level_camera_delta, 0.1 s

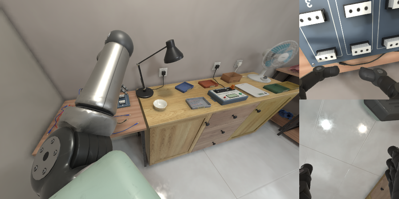R 481 556 -187, 0 100 0, -71 0 71, 126, tips 0 -75 145, 23 74 147, 0 74 147, -23 74 147. L -299 466 704, -13 97 19, -99 -13 -4, 30, tips 0 25 129, 23 -103 129, 0 -23 131, -23 -103 129. Base. Head 45 38. Camera 551, 0 62 79, 100 0 0

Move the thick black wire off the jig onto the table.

R500500500500500500500 L501518543513477482499t500500500i500500500m500500500r500500500 B500500500
